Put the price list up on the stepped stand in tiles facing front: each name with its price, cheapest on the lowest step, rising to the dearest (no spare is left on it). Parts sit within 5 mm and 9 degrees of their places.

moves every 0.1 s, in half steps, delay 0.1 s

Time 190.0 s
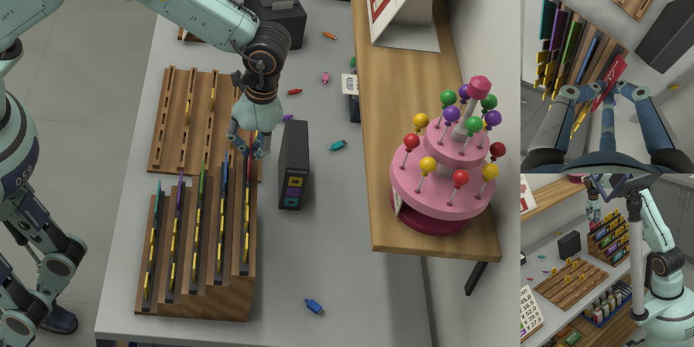C547 R527769512499600500600501497000t500491646i506504645m496504646e447682532

R499514498
R500518500
R500518500
R500518500
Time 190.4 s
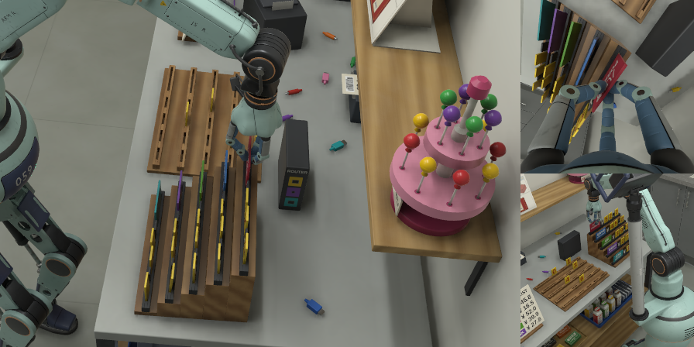C547 R527773512499600501600501497000t500491646i506504645m496504646e448683532

R500516500
R500510500
R500506500
hold
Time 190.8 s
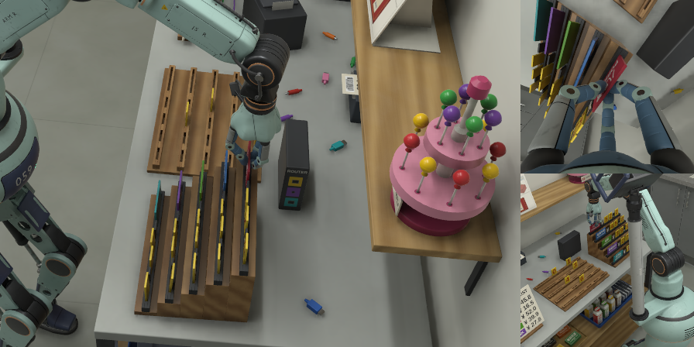C547 R527775512499600501600501497000t500491646i506504645m496504646e449683532

hold
R501500502t500520488i476485481m523485480
Rt500507497i491495495m509494495
Rt500499500i501500500m499500500
Rt500497500i503501500m498501500
R500500500t500496499i504502499m496502499
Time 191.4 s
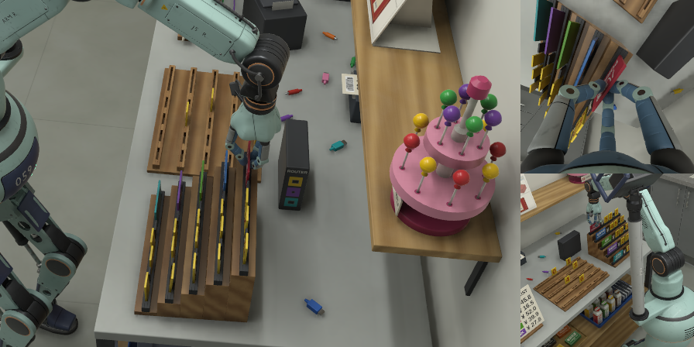C547 R527775512499600501600501497004t500488646i508506646m494505646e449683532

R500494500t500483500i514507501m484508500
R500476500t500470499i524513501m469516499
R494458500t500467500i533518501m464519500
R467444501t500474500i527515500m472515500
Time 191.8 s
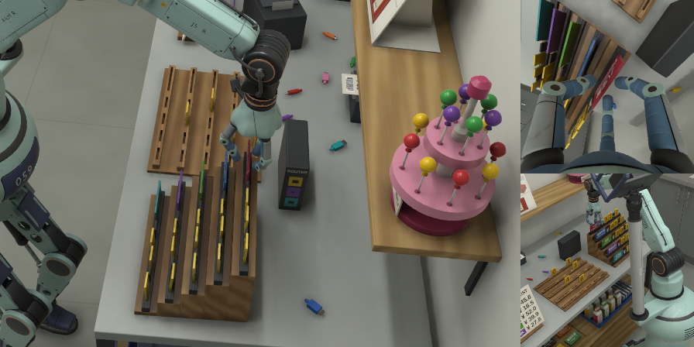C547 R527770512499600501600501497055t500461646i528516647m470518646e447682532

R438436501i518510500
R415440502
R403448503
R401454504
